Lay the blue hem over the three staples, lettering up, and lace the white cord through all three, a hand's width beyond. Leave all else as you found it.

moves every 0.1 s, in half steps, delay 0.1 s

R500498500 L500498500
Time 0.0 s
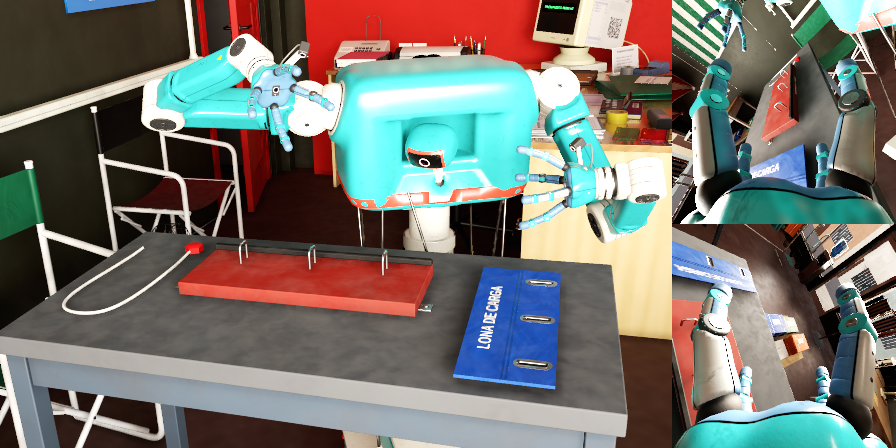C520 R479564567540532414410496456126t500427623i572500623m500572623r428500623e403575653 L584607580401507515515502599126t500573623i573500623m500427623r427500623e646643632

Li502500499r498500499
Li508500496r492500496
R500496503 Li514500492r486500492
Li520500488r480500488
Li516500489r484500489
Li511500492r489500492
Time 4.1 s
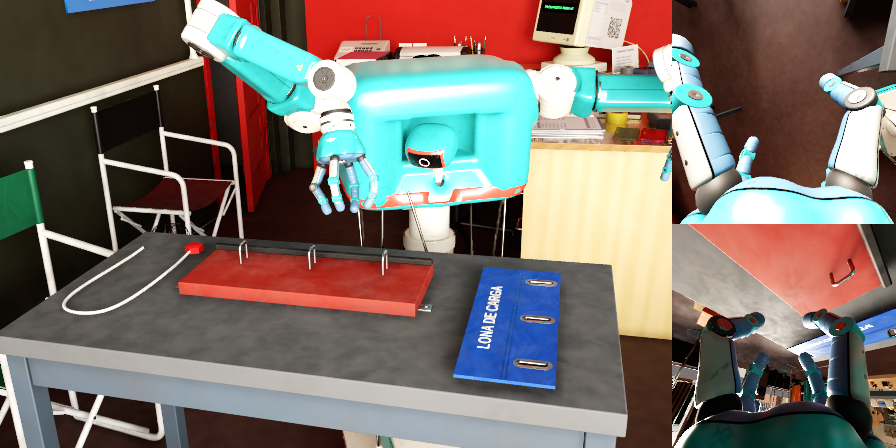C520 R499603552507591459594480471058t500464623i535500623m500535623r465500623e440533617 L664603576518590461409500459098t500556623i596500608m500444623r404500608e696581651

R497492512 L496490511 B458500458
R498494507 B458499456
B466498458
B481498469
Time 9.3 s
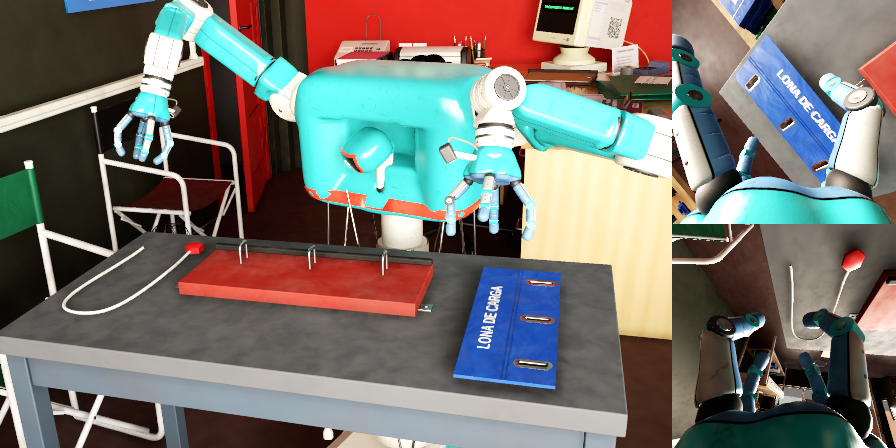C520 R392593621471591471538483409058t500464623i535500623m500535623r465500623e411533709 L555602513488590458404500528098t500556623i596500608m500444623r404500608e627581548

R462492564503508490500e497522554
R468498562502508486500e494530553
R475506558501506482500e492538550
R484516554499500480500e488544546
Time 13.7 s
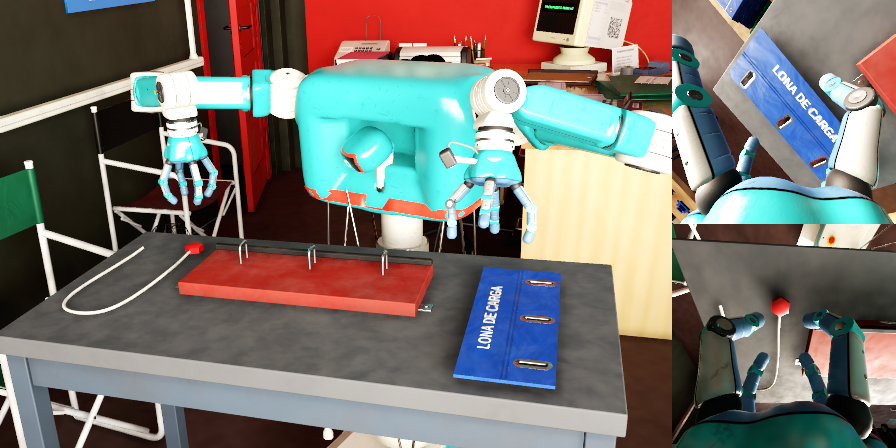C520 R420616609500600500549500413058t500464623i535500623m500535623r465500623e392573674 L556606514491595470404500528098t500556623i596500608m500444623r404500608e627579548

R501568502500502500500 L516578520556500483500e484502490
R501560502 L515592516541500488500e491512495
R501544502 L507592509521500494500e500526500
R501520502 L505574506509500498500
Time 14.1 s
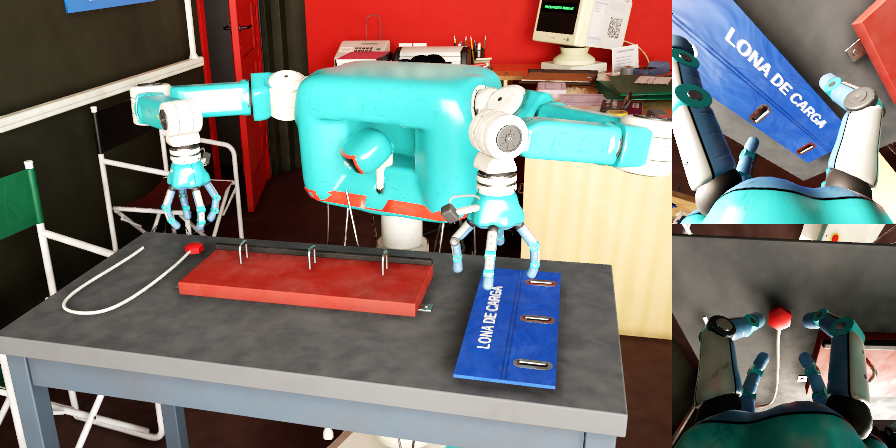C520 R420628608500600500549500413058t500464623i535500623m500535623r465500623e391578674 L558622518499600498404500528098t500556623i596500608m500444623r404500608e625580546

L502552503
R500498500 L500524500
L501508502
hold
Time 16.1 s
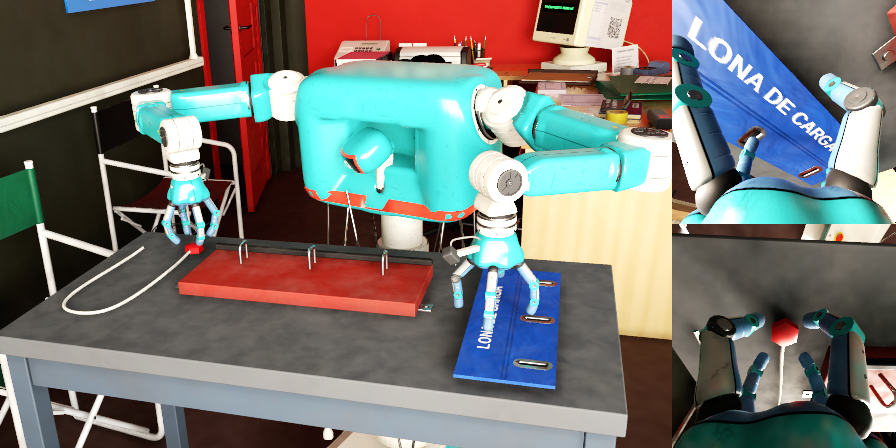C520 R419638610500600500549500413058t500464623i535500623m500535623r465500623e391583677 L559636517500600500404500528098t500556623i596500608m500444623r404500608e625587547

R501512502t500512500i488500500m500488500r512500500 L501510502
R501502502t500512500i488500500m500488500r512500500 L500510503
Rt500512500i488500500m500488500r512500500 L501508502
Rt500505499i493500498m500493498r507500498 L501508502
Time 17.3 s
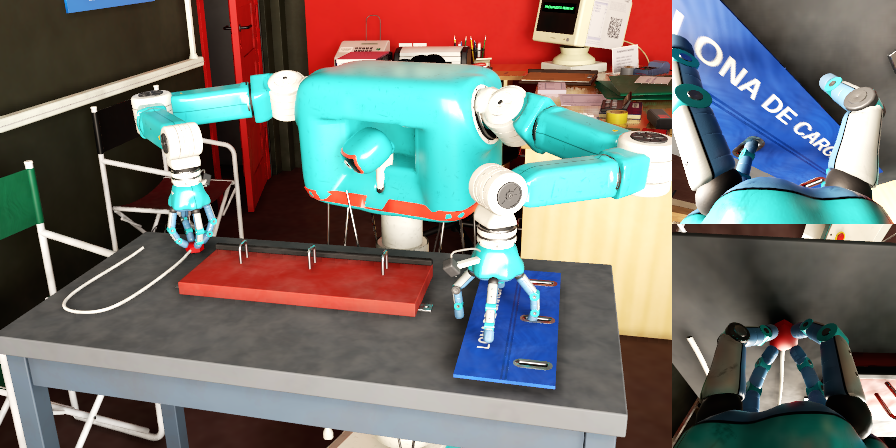C520 R419640611500600500549500413024t500482622i519500622m500519622r481500622e391584677 L559640517500600500404500528098t500555623i596500608m500444623r404500608e625588547

R500496500i486500494m500486494r513500494 Lt500496500m500506501
R505480496500504500500t500508496i485500493m500485493r515500493 Lt500488500m500513500
R510460490500508500500t500509495i484500492m500484492r516500492
R515434483500514500500e504468476 Lm500512500
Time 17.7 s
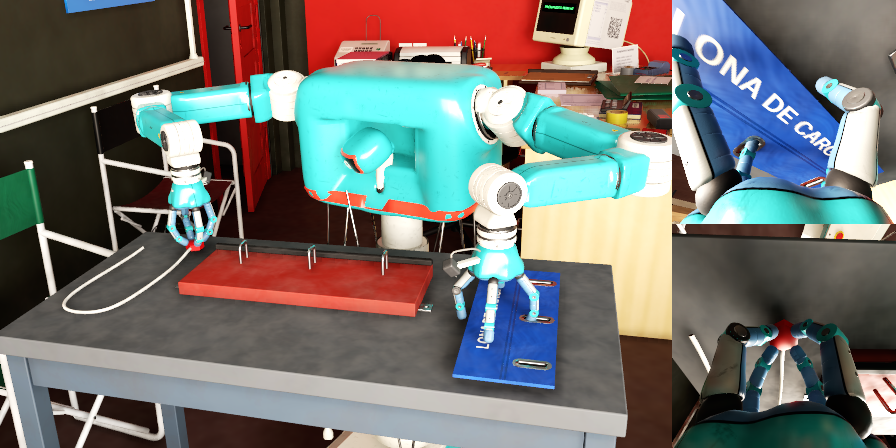C520 R419636609500600500546500411024t500482622i519500622m500519622r481500622e391582676 L559640517500600500404500528085t500547623i596500608m500450623r404500608e625588547

R520416477500520500500t500509496e506456469 Lt500504500m500504500
R523406468498526501500e510460458 Lt500496500i497500503m500515500r503500503
R524408460497530500500e514462453 Lt500488499i495500504m500525497r505500504
R527422445496540498500 Lt500484498i495500504m500527495r505500504
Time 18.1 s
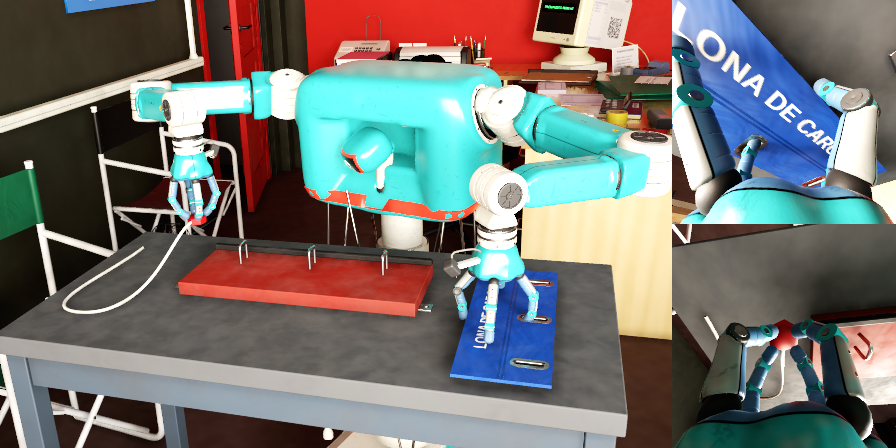C520 R424617602500600499529499404024t500482622i519500622m500519622r481500622e393574667 L559640517500600500404500528080t500548623i594500610m500454623r406500610e625589547

R531434429490550497500 Lt500480497i495500504m500528494r505500504
R533456417488556494500t500508496i485500493m500485493r515500493 Lt500479496i495500504r505500504
R533470410484560493500i486500493m500486493r514500493 Lr505500504
R533480407485562491500 Li495500504m500527493r505500504
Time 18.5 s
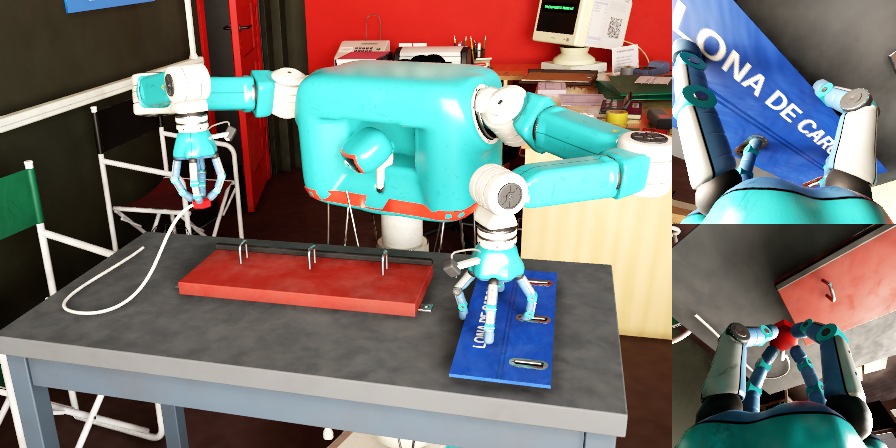C520 R430608587501600492495492400024t500482622i519500622m500519622r481500622e398570657 L559640517500600500404500528079t500548623i592500612m500456623r409500613e625588547

R533484404484562490500t500507496
R532492403484562487500
R526502405483560485500 L500496500
R519522408485556484500t500509496i484500492m500484492r515500492 L500484500
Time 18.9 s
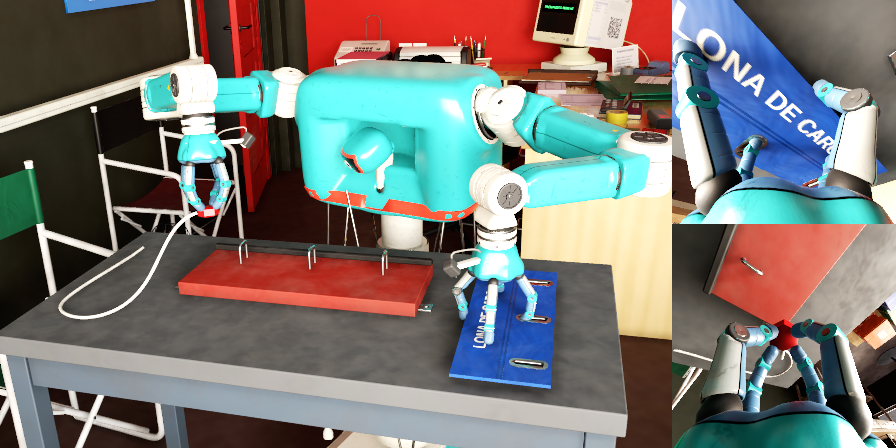C520 R437606563503598478445483418024t500482622i519500622m500519622r481500622e408570640 L559640517500600500404500528079t500548623i592500612m500456623r409500613e625588547

R511544414486552486500t500510495i482500491m500482491r517500491 L501470502
R501562425489544486500t500511495m500482490r518500491 L501460502i495500504r505500504
R495574433489536486500 L498456501
R491578438490532488500t500510495 L500456500
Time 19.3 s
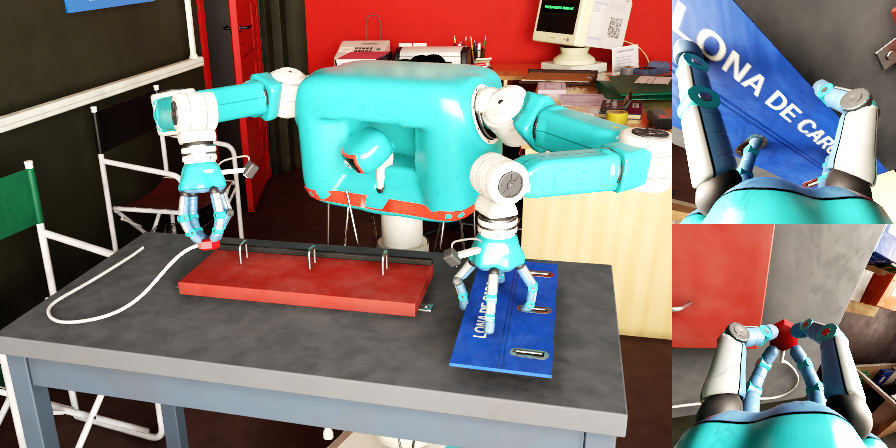C520 R438618546505595469420485442024t500482622i519500622m500519622r481500622e416578631 L559634517500600500404500528079t500548623i592500612m500456623r409500613e625586547

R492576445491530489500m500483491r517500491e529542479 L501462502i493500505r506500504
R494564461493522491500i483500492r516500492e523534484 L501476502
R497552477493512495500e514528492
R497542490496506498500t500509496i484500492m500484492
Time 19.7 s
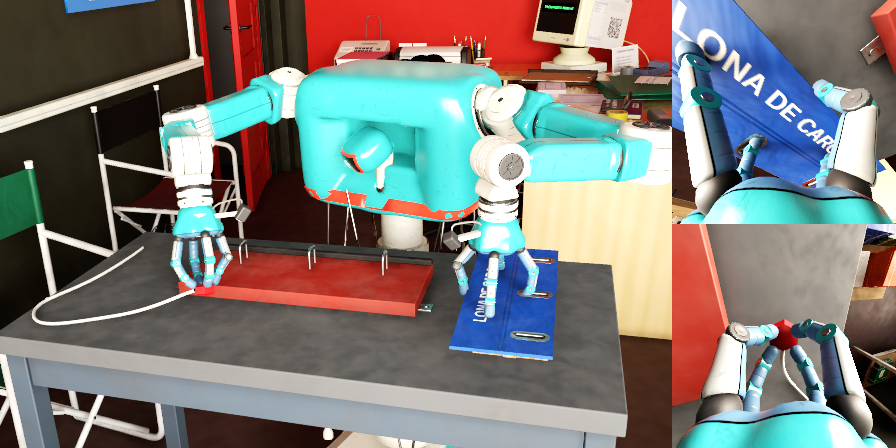C520 R436633537505593463411488457024t500482622i519500622m500519622r481500622e421585627 L559629517500600500404500528079t500548623i591500613m500456623r412500615e625584547

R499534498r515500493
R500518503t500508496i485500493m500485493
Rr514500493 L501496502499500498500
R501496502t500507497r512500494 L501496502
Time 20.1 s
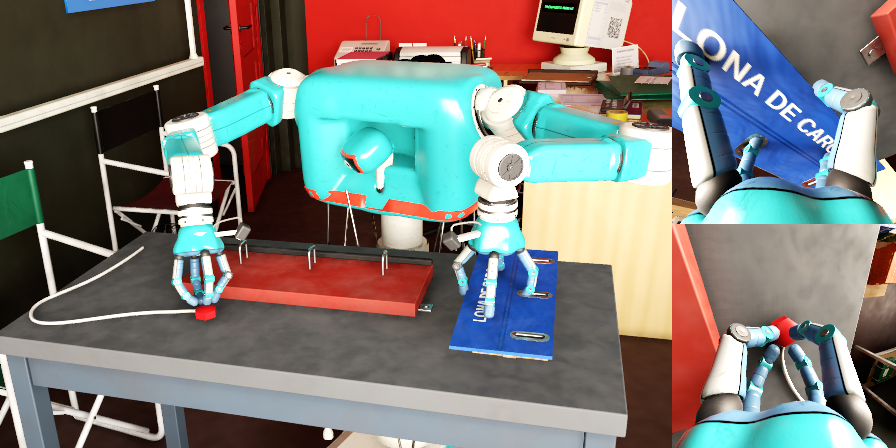C520 R436638536505593463410488458011t500487620i511500619m500511619r489500619e422588628 L559629517500600500404500528079t500548623i592500613m500456623r412500616e625584546

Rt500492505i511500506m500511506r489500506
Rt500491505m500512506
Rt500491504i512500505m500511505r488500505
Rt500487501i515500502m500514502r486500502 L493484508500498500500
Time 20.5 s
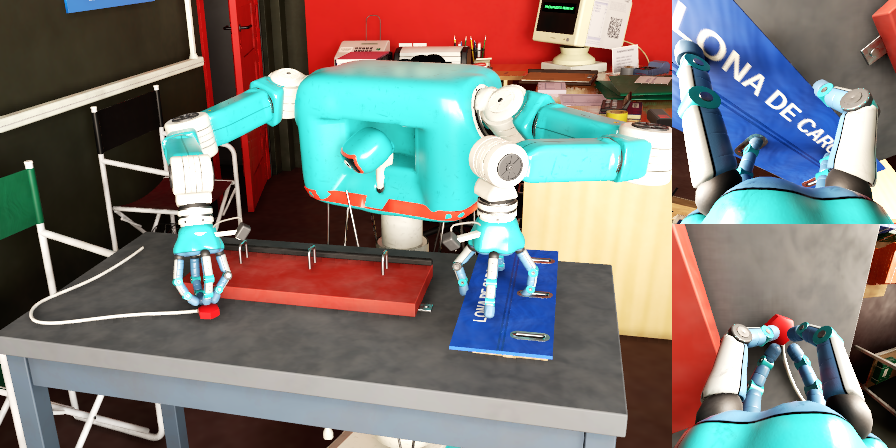C520 R436638536505593463410488458023t500482623i517500623m500518623r482500623e422588628 L559629517500600500404500528079t500548623i592500613m500456623r412500616e625584546

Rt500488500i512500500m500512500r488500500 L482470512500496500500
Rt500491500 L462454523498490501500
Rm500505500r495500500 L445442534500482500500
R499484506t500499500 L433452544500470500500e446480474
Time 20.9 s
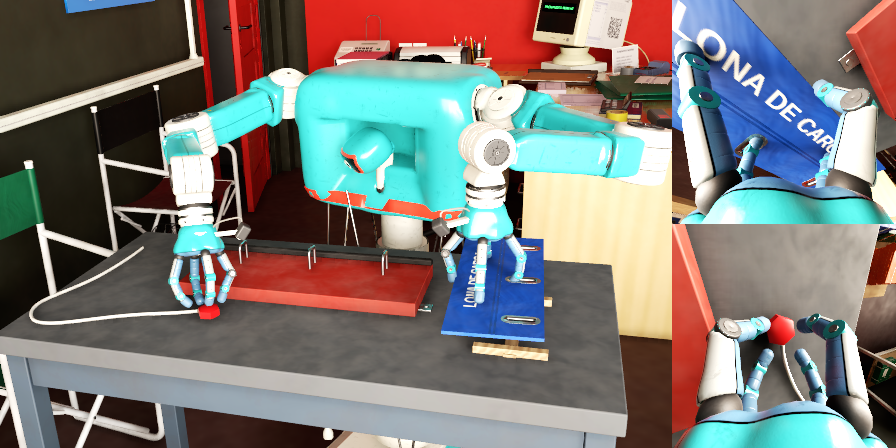C520 R436638536505593463410488458045t500470623i529500623m500529623r471500623e422588628 L551621522500600500402500520079t500548623i592500613m500456623r412500616e619583543

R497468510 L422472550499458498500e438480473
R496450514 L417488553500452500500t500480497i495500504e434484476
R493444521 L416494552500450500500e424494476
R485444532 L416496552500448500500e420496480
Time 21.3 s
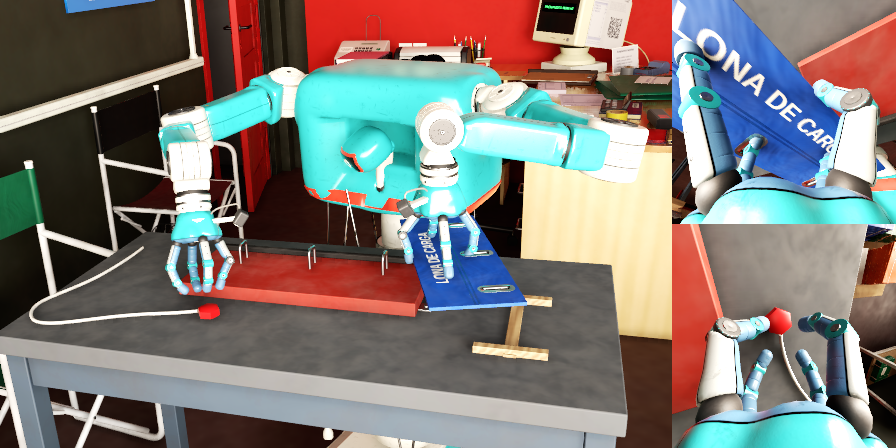C520 R435629539505592462410488458046t500470623i529500623m500529623r471500623e419584630 L534618532500600500401500487079t500548623i592500612m500456623r412500616e604579538

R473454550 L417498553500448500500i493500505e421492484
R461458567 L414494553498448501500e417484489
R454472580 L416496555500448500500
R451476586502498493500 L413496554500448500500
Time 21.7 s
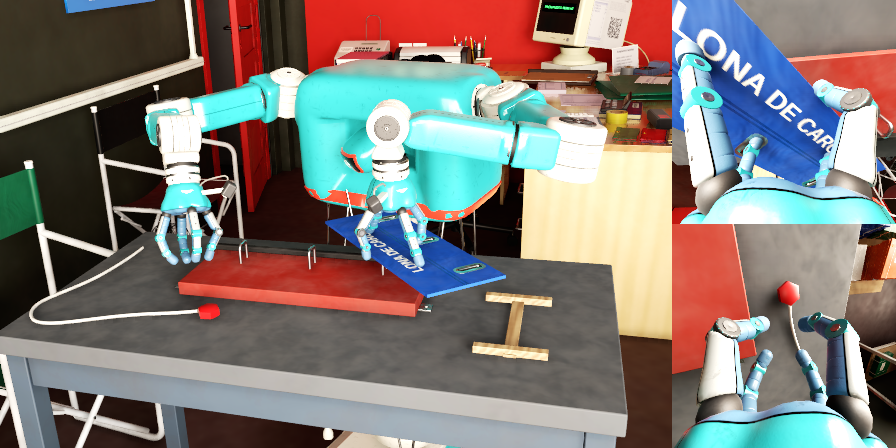C520 R427621552505592462410488458046t500470623i529500623m500529623r471500623e407580641 L515618543500600500413500450079t500548623i591500613m500456623r412500616e586578535

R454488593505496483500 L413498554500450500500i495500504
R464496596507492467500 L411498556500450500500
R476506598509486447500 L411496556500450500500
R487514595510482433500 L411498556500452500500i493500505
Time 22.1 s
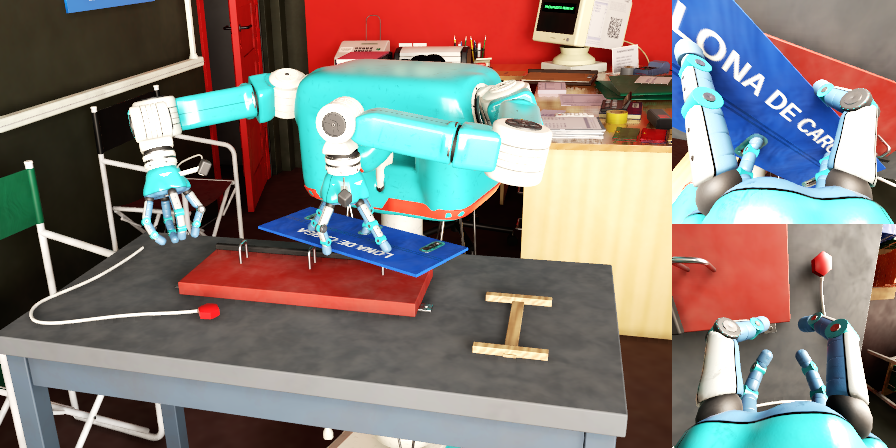C520 R420621572529590467413511453046t500470623i529500623m500529623r471500623e396585660 L496619554501600500438501422079t500548623i591500613m500456623r412500616e565578537

R495520586510482426500 L411498556498452501500
R501520568506484434500 L422500550498456501500
R502514550504488451500 L436504541501464502500
R504506530503494472500 L460512527501478502500i495500504m500528493
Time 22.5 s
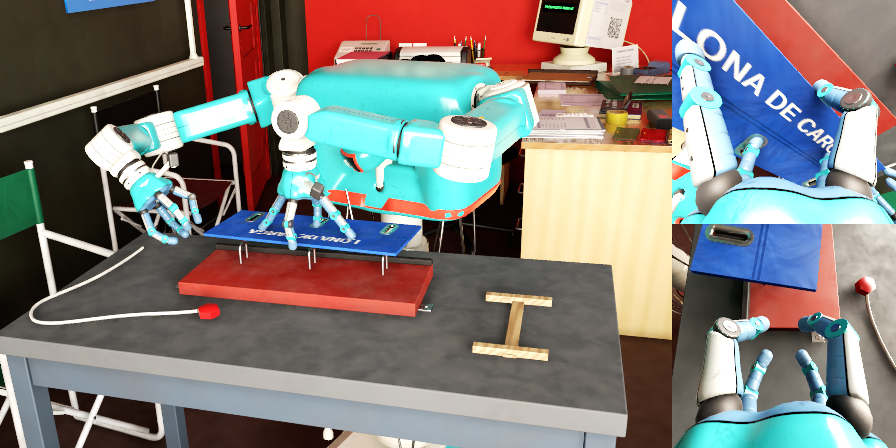C520 R420625588570568476433550445046t500470623i529500623m500529623r471500623e394597671 L478620565500600500466500406079t500548623i591500613m500456623r412500616e547578544

R503502513501498489500 L482518512500490500500
L495522504500496500500
L500522503i493500505
L502516503
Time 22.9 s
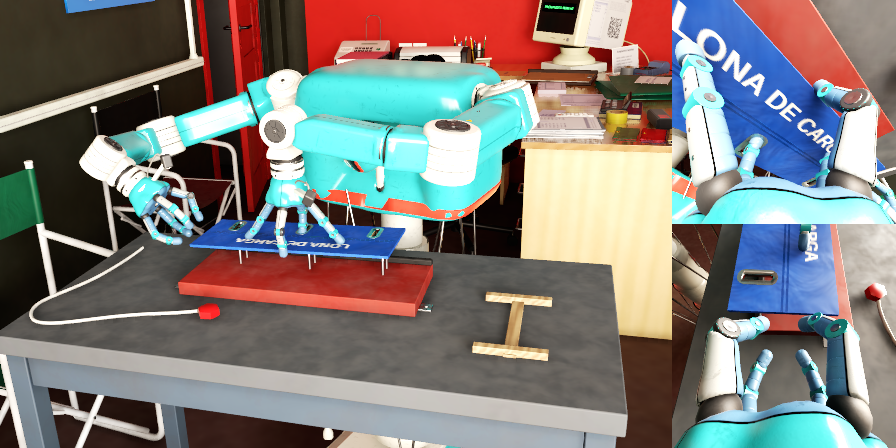C520 R421625589573564477436554445046t500470623i529500623m500529623r471500623e395598672 L476625566500600500471500404079t500548623i591500613m500456623r412500616e545580546

hold
hold
Li494500504
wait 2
R516506500t500501500i499500500m500498500r501500500
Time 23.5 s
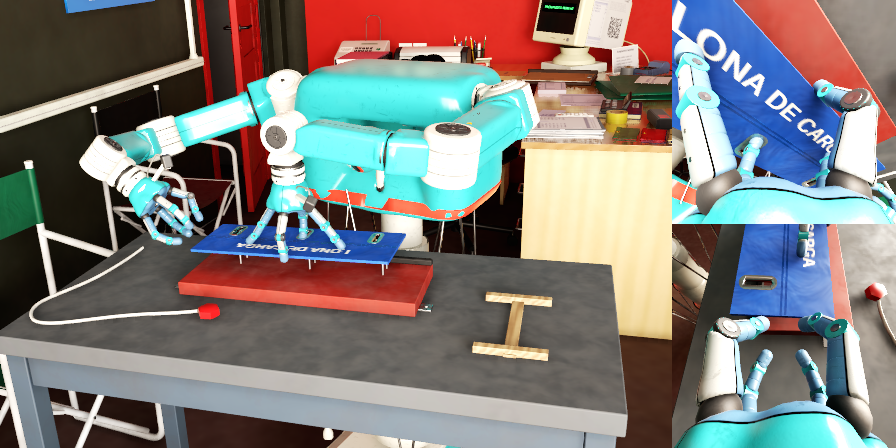C520 R421625589573564478436554445046t500470623i529500623m500529623r471500623e395598672 L476626566500600500470500404079t500548623i592500612m500456623r412500616e545581545

R530512496500502500500t500506499i492500498m500492498r508500498
R538514493500504500500t500502500i498500500m500499500r502500500
R541508490500504500500t500506498i491500497m500491497r509500497
R539504492t500499501i502500501m500503501r497500501
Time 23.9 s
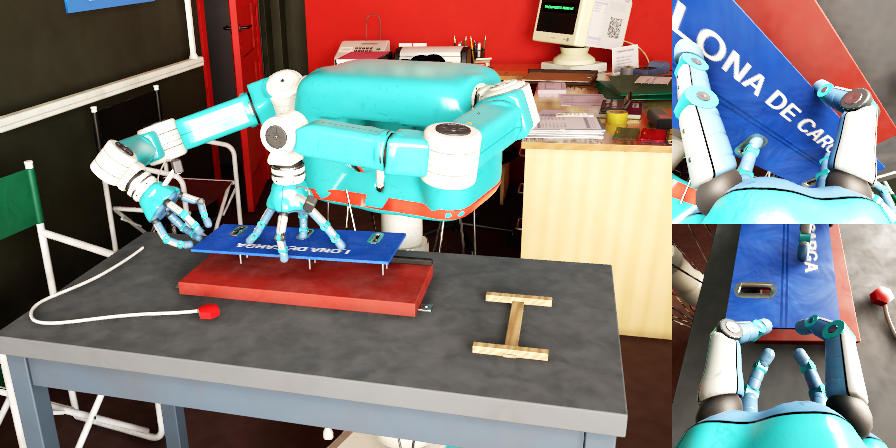C520 R428628587573564476435554447038t500474623i525500622m500525622r475500622e395601672 L476626566500600500470500404079t500548623i592500612m500456623r412500616e545581545

R535500493i503500501r497500501
R520498497t500497501
hold
Rm500501500
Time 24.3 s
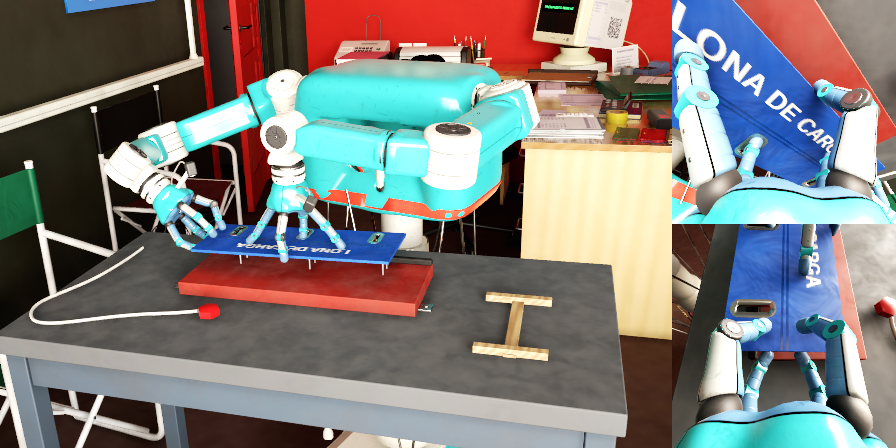C520 R432629586573564476435554447042t500472623i528500623m500528623r473500623e396601670 L476626566500600500470500404079t500548623i592500612m500456623r412500616e545581545

Rt500505500i496500500m500496500r504500500
Rt500512500i489500500m500488500r512500500
Rt500512500i488500500m500488500
Rt500512500i488500500m500487500r512500500
Rt500503499i496500498m500495498r505500498
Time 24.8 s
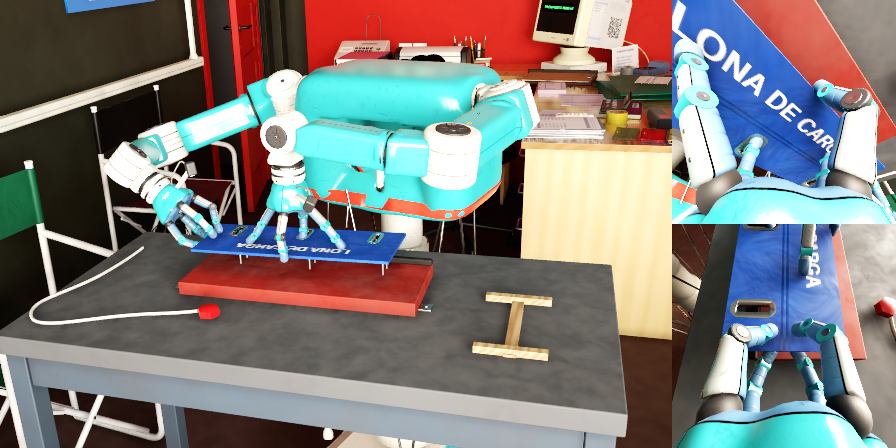C520 R432629586573564476435554447019t500484623i517500623m500517624r483500623e396601671 L476626566500600500470500404079t500548623i592500612m500456623r412500616e545581545

Rt500507496i490500494m500489494r511500494
Rt500512492i482500489m500481488r519500488
Rt500516491i478500488m500477486r522500487
Rt500514492i480500489
Rr521500487
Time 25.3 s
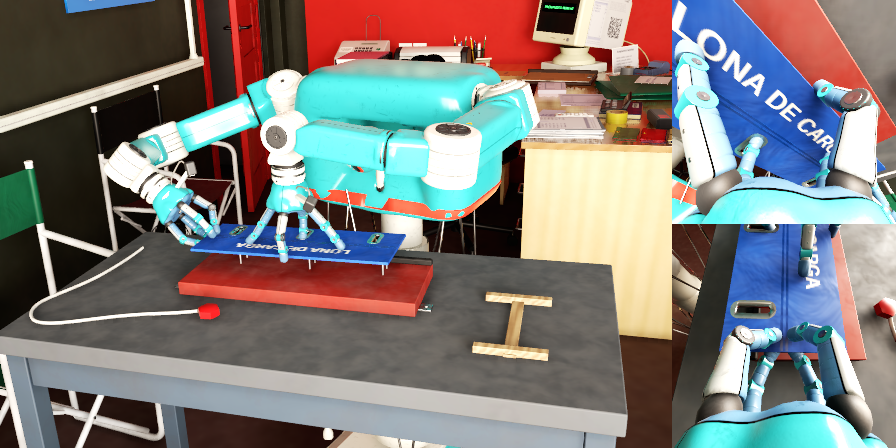C520 R432628586573564476435554447013t500488621i514500621m500515622r485500622e396602671 L476626566500600500470500404079t500548623i591500613m500456623r412500616e545581545

hold
Rt500511493
hold
L501496502t500485498i496500503m500521496r500500501
L502496499t500495500i499500501m500507500
L500496497t500501500i499500500m500499500r501500500
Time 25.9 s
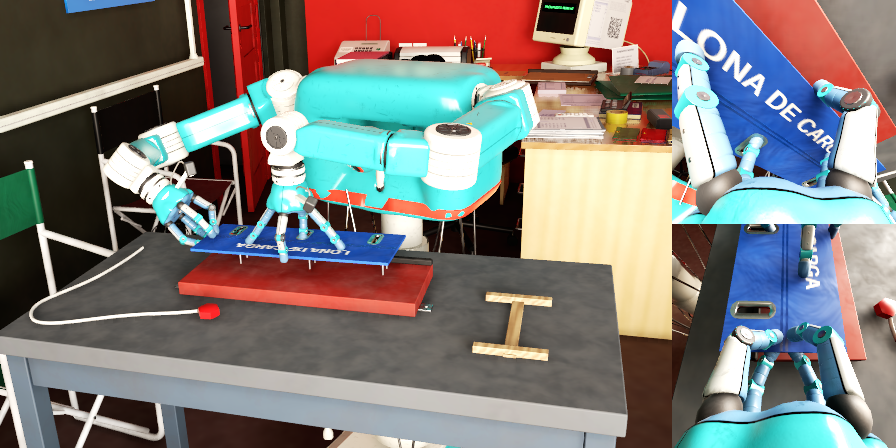C520 R432628586573563476435554447012t500489620i514500621m500515622r485500622e396602671 L476626566500600500470500404079t500548623i591500613m500455623r411500615e545581545

R501498502t500509496m500478486r522501486 L499494496t500502500i499500500m500498500r502500502
L499494496t500503500i500500499m500497500r501500501
L500494497t500504500i501500499m500497500r502500502
L500494497t500503500i503500499m500494499r498500499
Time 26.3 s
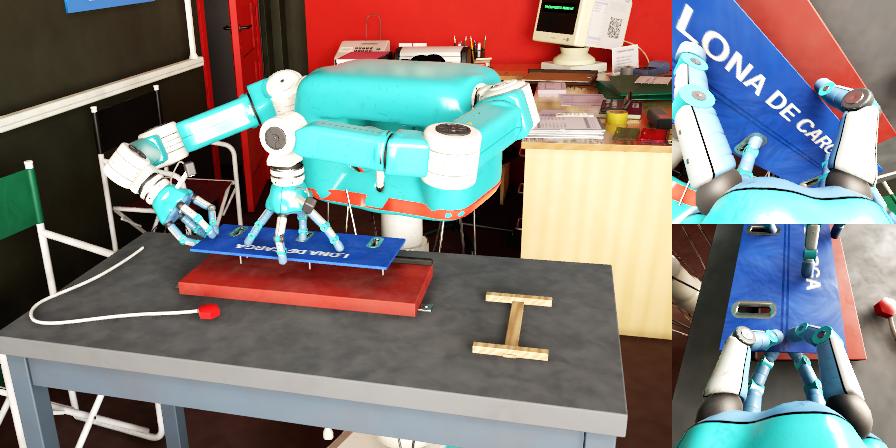C520 R432629586573563476435555447012t500490620i513500621m500515622r485500622e396602671 L476626565500600500470500404086t500551623i590500613m500451624r412500615e545581545

Ri483501490r522501485 L500488500r494500495
Ri483501490m499478486r522501485 L501480502i503500498m500495499r493500494
Ri483501490m499478486r522501486 L501472502i503500497m500496499
Ri483501490m499478486r522501486 L501470502m500499500r494500495
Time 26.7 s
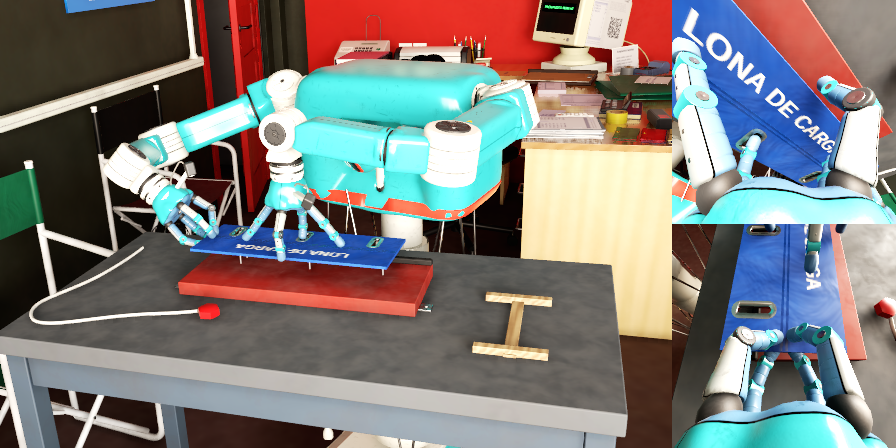C520 R432629586573563476435554447012t500490620i513500621m500515622r485500622e396602671 L475623565500600500470500404093t500552623i594500611m500446623r408500612e545579545

Rt500508496i483502491m499478486r522502486 L501468502m500501500r497500497
Ri483502491m499478486r522502486 L501470502i502500499r497500497
Ri483502491m499478486r522502486 L501480502r498500498
Ri483502491m499478486r522502486
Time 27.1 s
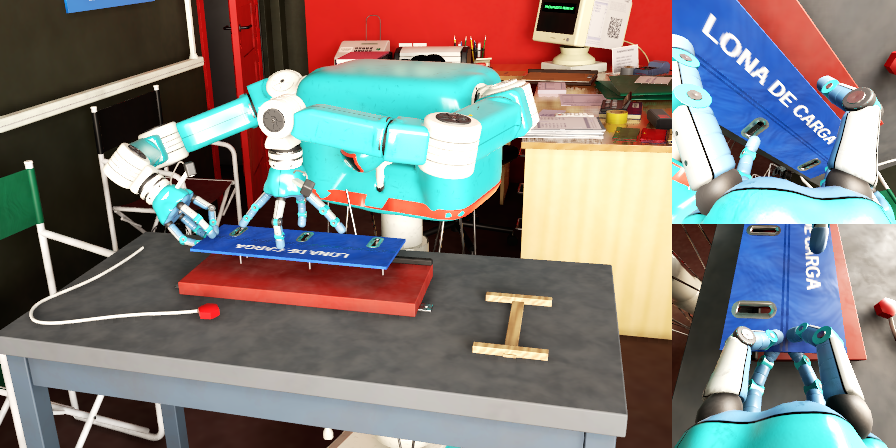C520 R432629586573563476435554447012t500490620i513500621m500515622r485500622e396602671 L475618565500600500470500404092t500552623i597500608m500447623r405500609e544576546

Ri483502490m499478485r522502485
Ri483502490m499478485r523502485
Ri483502490m499478485r522502485
Ri483503490m498478485r522502485 L501496502t500503501i497500503m500498501r503500503
Ri483503491m498478485r523503485 Lt500510501i489500508m500491501r510500508
Rt500507496i483503491m498477485r523503485 Lt500516500i481500512m500484501r518500512
Ri483503491m498477485r523503485 Lt500515499i480500512m500483499r521500512
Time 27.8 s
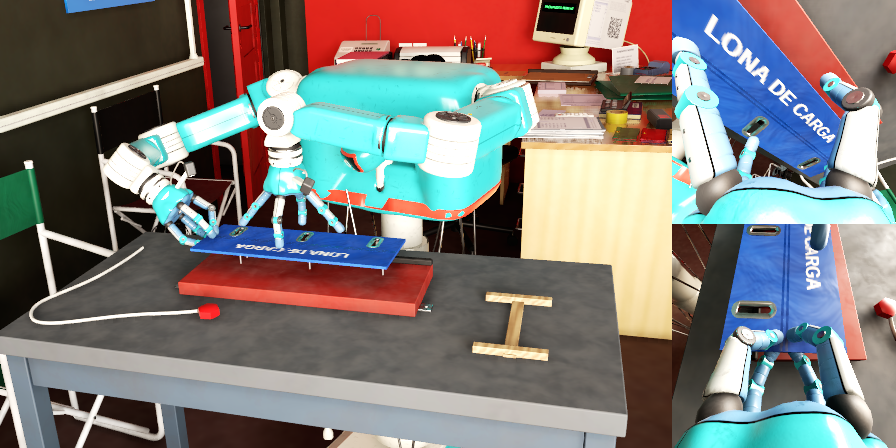C520 R432629586573563476435554447012t500490620i513500621m500515622r485500622e396602671 L475617565500600500470500404110t500562624i587500615m500439624r412500615e544576546

Ri483503491m498477485r523503485 Li485500508
Ri483503491m498477485r524503484 Lt500506499i492500504m500495499
Rt500507497i484503491m498477485r524503484 Lt500503500
Ri484503491m498477485r524503484
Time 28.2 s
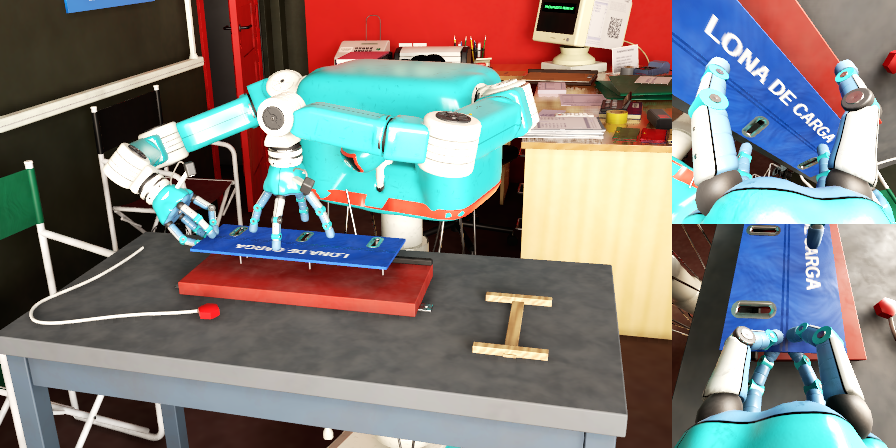C520 R432629586573563476435554447012t500490620i513500621m500515622r485500622e396602671 L475617565500600500470500404126t500572623i574500623m500428623r426500622e544576546

Ri484503491m498477485r523503484 L503498500501502502500t500495500i495500500m500505500r506500500
Ri484503491m498477484r523503484 L514496499501516504500t500488500i487500500m500513500r513500500
Ri484504491m498477484r523503484 L527494496500532510500t500489500i488500500r513500500
Ri484504491m498477484r523503484 L543492493501552517500t500490500i489500500m500511500r512500500
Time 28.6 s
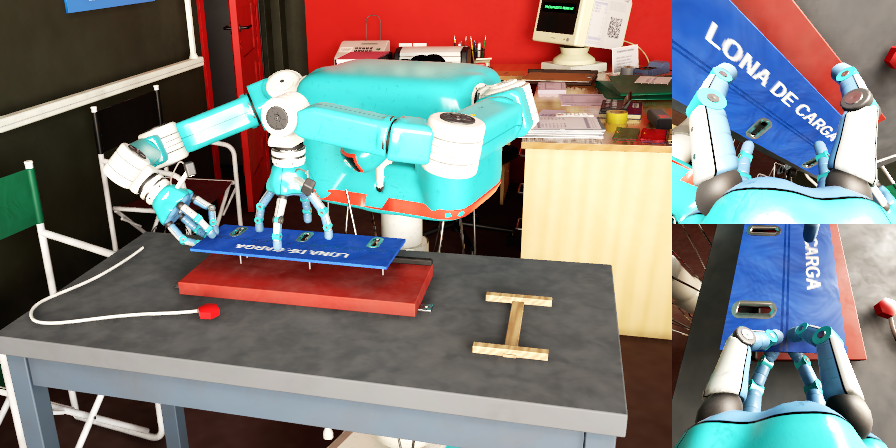C520 R432629586574563476435554447012t500490620i513500621m500515622r485500622e396602671 L478617564497600501459499409112t500563623i562500623m500438623r438500623e548577544

Rt499506497i484504491m498477484r523503484 L555492492501568520500t500493500i489500500m500512500r512500500
Ri484504491m498477484r523504484 L564490490497578522500t500494500i488500500m500512500r512500500
Ri484504491m498477484r523504484 L565490492494580525500t500495500i489500500m500512500r512500500
Ri484504491m498477484r524504483 L567490490491580527500t500494500i489500500m500512500r512500500
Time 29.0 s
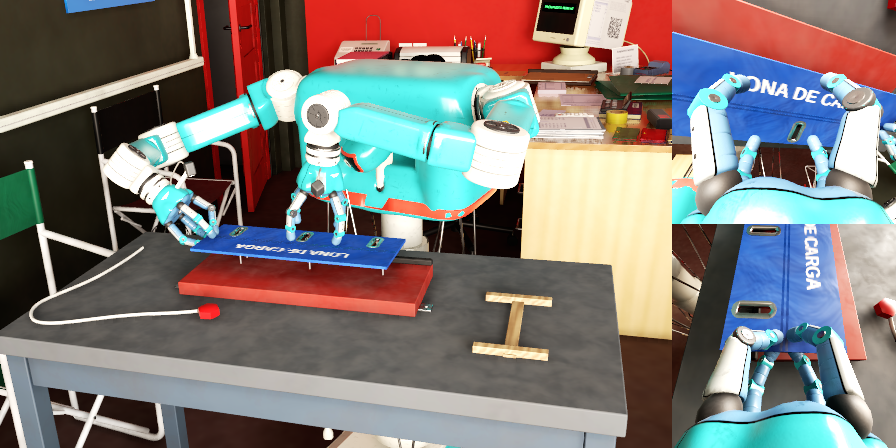C520 R432629586574563476435555447012t500490620i513500621m500515622r485500622e396602671 L490616562482598505419487443091t500555624i550500623m500451623r451500623e567580537

Ri484504492m498477484r524504484 L565492489488580527500t500493500i488500500m500512500r512500500
Ri484504492m498477484r524504484 L565492489486580527500t500492500i488500500m500510500r506500500
Ri484504492m498477484r524504484 L565490492481578528500t500491500i495500500m500505500r505500500
Rt499505498i485504492m497476484r524504484 L565490492478576530500t500491500i495500500m500504500r504500500
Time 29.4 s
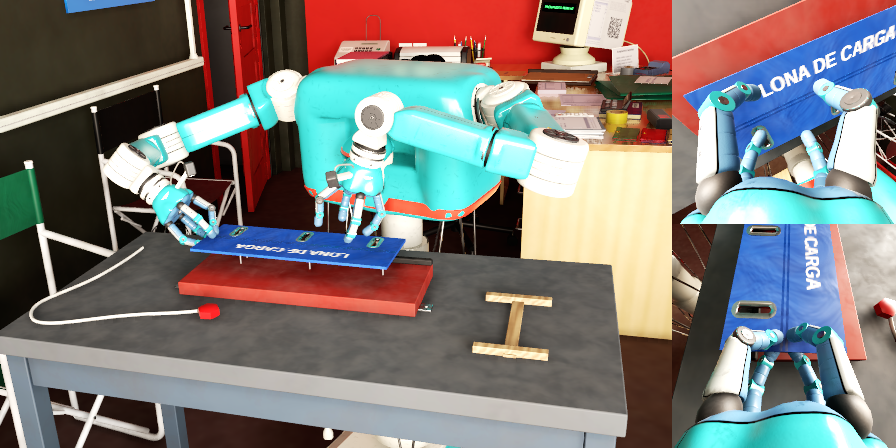C520 R432629586574563476435555447012t500490620i513500621m500515622r485500622e396602671 L504614560466593510406466499070t500546624i538500623m500462623r461500623e589583535

Rt499505498i485504492m497476484r524504483 L564492490475576530500t500490500
Rt499505498i485504492m497476484r524504483 L565492489472574532500t500497499i491500498m500509498r508500498
Rt499505498i485504492m497476484r524504483 L565492489468572533500t500497500i499500500m500501500r501500500e610512535
Rt499505498i485505492m497476483r524504483e496490498 L567494490466570535500t500495499i494500499m500506499r506500499
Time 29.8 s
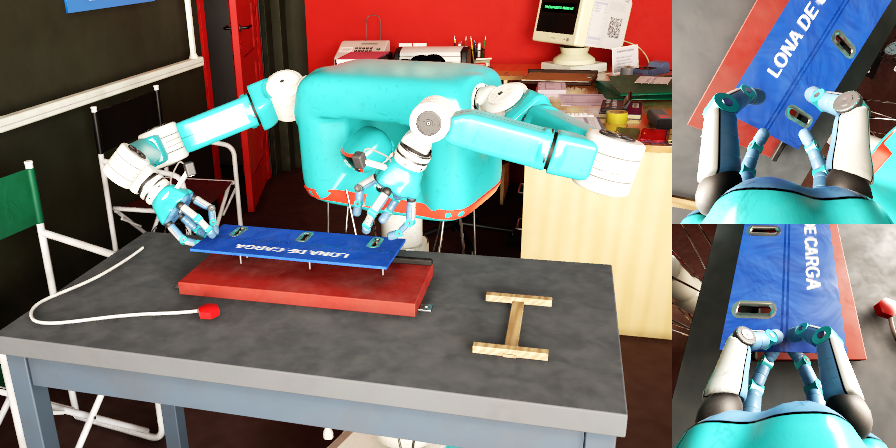C520 R433629586574563476435555447012t500490620i513500621m500515622r485500622e396602671 L517613558451586514431452554058t500539623i533500623m500468622r467500622e613586541

Rt499505498i485505492m497476483r524504483 L565502492468566536500t500497500i503500501m500497501r498500501
Rt499505498i485505492m497476483r524504483 L558522492478546536500e608488565
Rt499505498i485505492m497476483r524504482 L551544490489526537500e597492571
Rt499504498i485505492m497476483r524504482 L539550492498514532500i502500500e574506561
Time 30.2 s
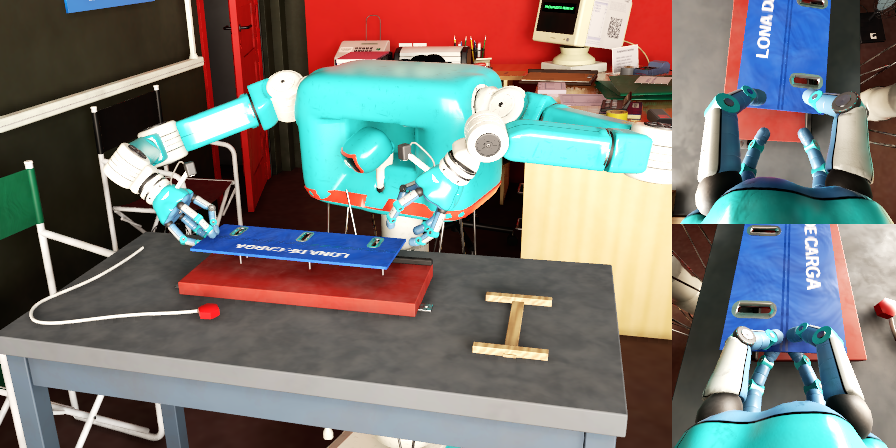C520 R432628586574563476435554446012t500490620i513500621m500515622r485500622e395601671 L529617556434573520469450581057t500535623i535500623m500466623r465500623e636585554

Rt499504498i485505492m497476483r524504482 L529546492502506524500r499500500e548512544
Rt499504499i485505493m497476483r524504483 L517530496503500513500e526512526
Rt499504499i486505493m497476483r524504483 L507512499502500506500e512510511
Rt499504499i486505493m497476483r524504483
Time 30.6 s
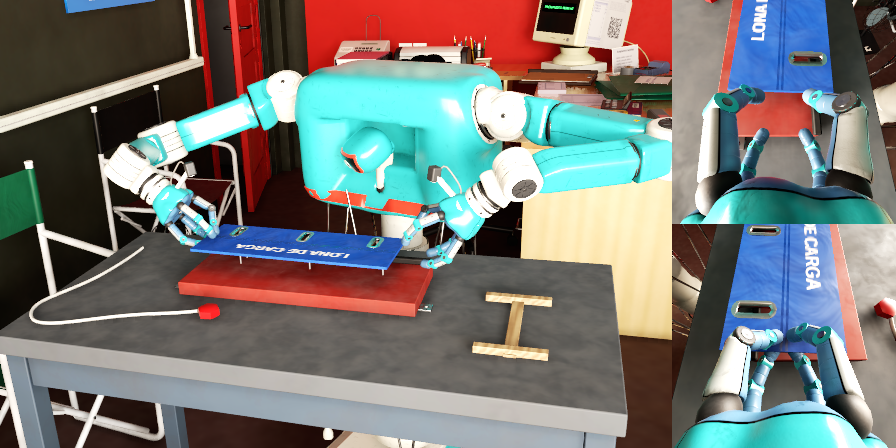C520 R433629586574563476435555447012t500489620i513500621m500515622r485500622e395601671 L533624554426564522477446581057t500536623i536500623m500465623r465500623e643587561

Rt499504499i486505493m497476483r524505483
Rt499504499i486505493m497476483r524505483
Rt499504499i486505493m497476483r525505482
Rt499503499i486505493m497476483r525505482 Lt500498500i498500500m500502500r502500500
Rt499503499i486505493m497476483r525505482 L490502500t500495500i495500500m500505500r505500500
Rt499503499i486506493m497476483r525505482 L476506502500504500500
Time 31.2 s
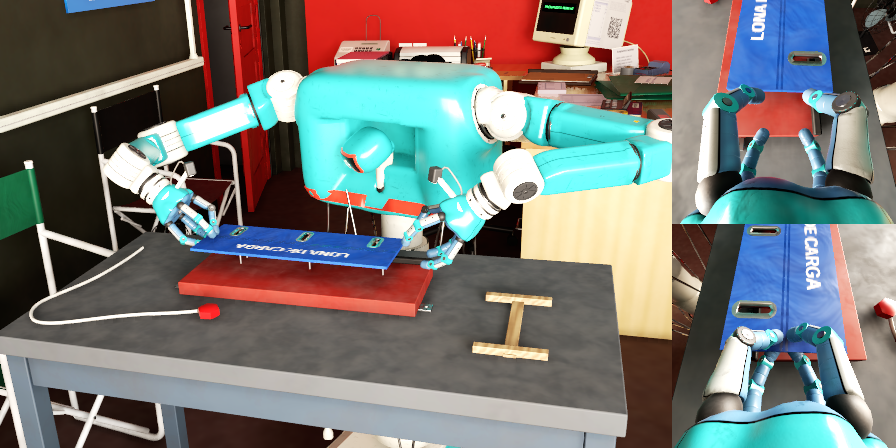C520 R432629586574563476436555446012t500490621i513500621m500515622r485500622e395601671 L533624554426564522477446581057t500535623i536500623m500465623r465500623e643587561

Rt499503499i486506493m497476482r525505482 L465508505t500495500i495500500m500505500r505500500
Rt499503499i486506493m497476482r525505482 L459506507500504500500t500499500i498500500m500502500r502500500
Rt499503499i486506493m497475482r525505482 L462502510t500494498i491500497m500509497r509500497
Rt499503499i486506493m497475482r525505482 L466500512t500499500i499500500m500501500r501500500
